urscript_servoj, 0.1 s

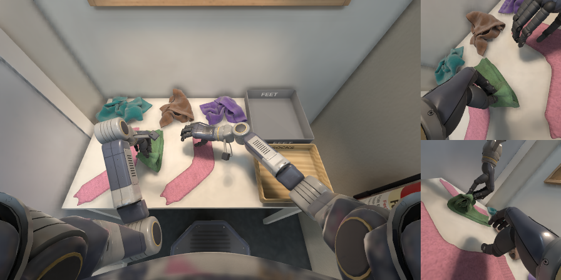R joints 21 32 -64 59 107 -45 -91, 494 89 865, 12 56 -82, 17 80 57, 50, tips 15 14 125, 21 79 126, 4 79 125, -13 80 122, -27 82 110. L joints -19 11 35 103 0 -92 -18, 428 255 887, -27 0 -96, -96 2 27, 2, tips 15 -33 126, 21 -49 125, 4 -51 126, -13 -47 122, -28 -49 109. Torso joints 661. Base. Head 0 58. Camera 102 0 1508, 53 0 -85, 0 -100 0
servoj([0.3734, 0.5602, -1.1131, 1.0365, 1.8640, -0.7920, -1.5850]) # right
rq_move(121) # right
set_thumb([0.015, 0.014, 0.125]) # right
set_index([0.021, 0.079, 0.126]) # right
set_middle([0.004, 0.079, 0.125]) # right
set_ring([-0.013, 0.080, 0.122]) # right
set_little([-0.027, 0.082, 0.110]) # right
servoj([-0.3367, 0.1993, 0.6193, 1.8038, 0.0029, -1.6076, -0.3166]) # left
rq_move(250) # left
set_thumb([0.015, -0.033, 0.126]) # left
set_index([0.021, -0.049, 0.125]) # left
set_middle([0.004, -0.051, 0.126]) # left
set_ring([-0.013, -0.047, 0.122]) # left
set_little([-0.028, -0.049, 0.109]) # left
set_torso([0.661])
set_base([0.000, 0.000, 0.0000])
set_head([-0.0012, 1.0122])

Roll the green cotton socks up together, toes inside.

servoj([0.3723, 0.5594, -1.1119, 1.0341, 1.8657, -0.7925, -1.5884]) # right
rq_move(122) # right
set_middle([0.004, 0.080, 0.125]) # right
servoj([-0.3436, 0.3040, 0.6438, 1.7456, -0.0976, -1.7257, -0.3393]) # left
rq_move(255) # left
set_thumb([0.016, -0.052, 0.120]) # left
set_index([0.020, -0.041, 0.122]) # left
set_middle([0.005, -0.047, 0.123]) # left
set_base([0.000, 0.000, 0.0005])
